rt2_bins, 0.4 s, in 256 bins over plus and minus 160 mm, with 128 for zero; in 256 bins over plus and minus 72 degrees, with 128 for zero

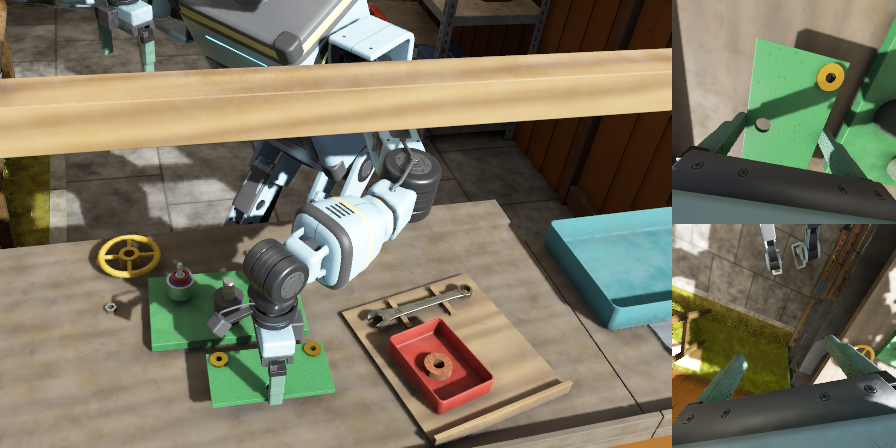R 349 -111 1124, 0 0 -100, 0 100 0, 110. L 592 496 916, 0 0 -100, -62 -79 0, 99. Base. Camera 1189 995 1848, -64 -44 -63, -62 78 10

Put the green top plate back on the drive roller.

0 128 128 128 128 128 128 0 115 99 183 128 128 128 49 128 128 128
